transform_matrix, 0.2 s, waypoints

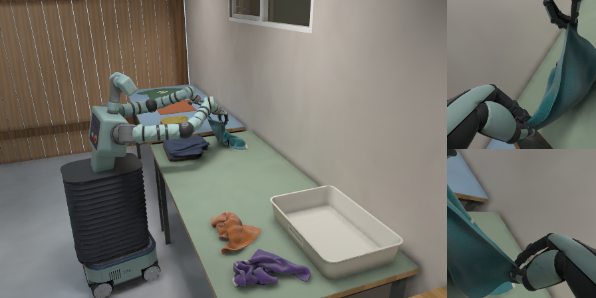R 745 -145 173, 12 3 -99, 98 17 12, 0, tips 15 37 103, 18 50 104, 3 38 105. L 738 81 173, 12 -2 -99, -90 42 -12, 1, tips 13 -30 105, 18 -43 106, 3 -44 105. Base. Camera -311 -2133 939, 43 82 -38, 88 -48 -3
right matrix: -0.168 0.979 0.119 0.745 0.986 0.166 0.030 -0.145 0.010 0.122 -0.992 0.173; gripper: 0.000; thumb: 0.015 0.037 0.103; index: 0.018 0.050 0.104; middle: 0.003 0.038 0.105
left matrix: -0.416 -0.901 0.123 0.738 -0.909 0.417 -0.021 0.081 -0.032 -0.121 -0.992 0.173; gripper: 0.001; thumb: 0.013 -0.030 0.105; index: 0.018 -0.043 0.106; middle: 0.003 -0.044 0.105
base: 0.000 0.000 0.000

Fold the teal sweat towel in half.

right matrix: -0.202 0.972 0.124 0.742 0.979 0.196 0.058 -0.145 0.032 0.133 -0.991 0.208; thumb: 0.017 0.061 0.089; index: 0.017 0.037 0.098; middle: 0.005 0.027 0.098
left matrix: -0.392 -0.910 0.133 0.735 -0.920 0.390 -0.045 0.083 -0.011 -0.140 -0.990 0.209; gripper: 0.000; thumb: 0.017 -0.064 0.088; index: 0.015 -0.020 0.093; middle: 0.004 -0.035 0.100
